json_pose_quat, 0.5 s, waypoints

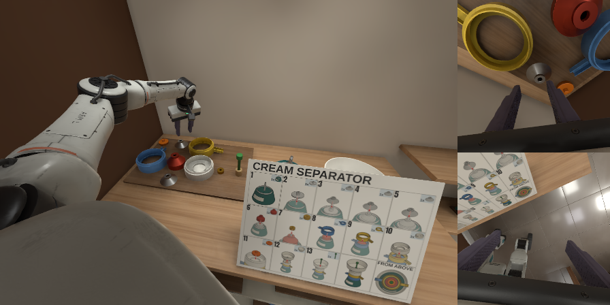R 397 -188 294, -1 0 -100, 0 -100 0, 128. L 508 718 109, 9 41 -91, -98 21 0, 50. Base. Head 43 38. Camera 133 60 538, 57 54 -61, 69 -73 0
{"right": {"position": [0.397, -0.188, 0.294], "rotation": [0.001, 1.000, 0.000, -0.004], "gripper": 0.128}, "left": {"position": [0.508, 0.718, 0.109], "rotation": [0.167, -0.615, 0.758, 0.136], "gripper": 0.050}, "base": [0.000, 0.000, 0.000], "head": [0.758, 0.659]}

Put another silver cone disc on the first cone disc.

{"right": {"rotation": [0.002, 1.000, 0.000, -0.004]}, "left": {"position": [0.501, 0.760, 0.082], "rotation": [0.208, -0.529, 0.811, 0.136]}, "head": [0.756, 0.659]}
